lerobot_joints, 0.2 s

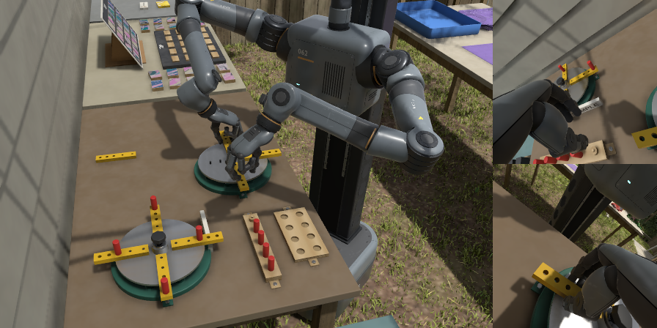R joints 95 86 -105 130 135 -70 -101, 343 -203 65, -2 -1 -100, -81 58 1, 21, tips 17 27 123, 25 64 125, 6 64 124, -13 42 57. L joints 55 51 -51 125 48 -83 56, 542 39 164, 0 0 -100, -94 35 0, 32, tips 16 -22 124, 26 -71 125, 6 -70 125, -13 -40 66. Torso joints 566. Base. Camera 1271 654 871, -62 -52 -58, -64 77 0
{"right_j1.pos": 95.1, "right_j2.pos": 85.7, "right_j3.pos": -104.9, "right_j4.pos": 129.8, "right_j5.pos": 134.6, "right_j6.pos": -69.6, "right_j7.pos": -101.3, "right_grip.pos": 21, "right_thumb_x.pos": 16.9, "right_thumb_y.pos": 26.6, "right_thumb_z.pos": 123.2, "right_index_x.pos": 25.0, "right_index_y.pos": 63.7, "right_index_z.pos": 124.7, "right_middle_x.pos": 5.6, "right_middle_y.pos": 63.7, "right_middle_z.pos": 124.3, "right_ring_x.pos": -13.5, "right_ring_y.pos": 42.2, "right_ring_z.pos": 57.1, "left_j1.pos": 55.1, "left_j2.pos": 51.2, "left_j3.pos": -50.5, "left_j4.pos": 125.2, "left_j5.pos": 47.9, "left_j6.pos": -82.5, "left_j7.pos": 56.1, "left_grip.pos": 33, "left_thumb_x.pos": 16.5, "left_thumb_y.pos": -22.4, "left_thumb_z.pos": 124.0, "left_index_x.pos": 25.7, "left_index_y.pos": -70.7, "left_index_z.pos": 125.1, "left_middle_x.pos": 5.6, "left_middle_y.pos": -70.5, "left_middle_z.pos": 124.6, "left_ring_x.pos": -13.1, "left_ring_y.pos": -39.9, "left_ring_z.pos": 66.5, "t1.pos": 566.0, "forward.pos": 0.0, "left.pos": 0.0, "turn_left.pos": 0.0}

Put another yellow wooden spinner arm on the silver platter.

{"right_j1.pos": 94.4, "right_j2.pos": 85.1, "right_j3.pos": -105.1, "right_j4.pos": 129.5, "right_j5.pos": 133.9, "right_j6.pos": -68.8, "right_j7.pos": -101.4, "right_grip.pos": 6, "right_thumb_x.pos": 18.7, "right_thumb_y.pos": 44.5, "right_thumb_z.pos": 117.9, "right_index_x.pos": 24.1, "right_index_y.pos": 53.2, "right_index_z.pos": 121.7, "right_middle_x.pos": 5.6, "right_middle_y.pos": 54.7, "right_middle_z.pos": 120.4, "right_ring_x.pos": -13.2, "right_ring_y.pos": 41.4, "right_ring_z.pos": 57.5, "left_j1.pos": 55.1, "left_j2.pos": 51.2, "left_j3.pos": -50.5, "left_j4.pos": 125.1, "left_j5.pos": 47.9, "left_j6.pos": -82.5, "left_j7.pos": 56.1, "left_grip.pos": 33, "left_thumb_x.pos": 16.4, "left_thumb_y.pos": -22.3, "left_thumb_z.pos": 123.8, "left_index_x.pos": 25.4, "left_index_y.pos": -70.0, "left_index_z.pos": 125.1, "left_middle_x.pos": 5.6, "left_middle_y.pos": -70.1, "left_middle_z.pos": 124.6, "left_ring_x.pos": -13.2, "left_ring_y.pos": -39.9, "left_ring_z.pos": 66.4, "t1.pos": 566.0, "forward.pos": 0.0, "left.pos": 0.0, "turn_left.pos": 0.0}
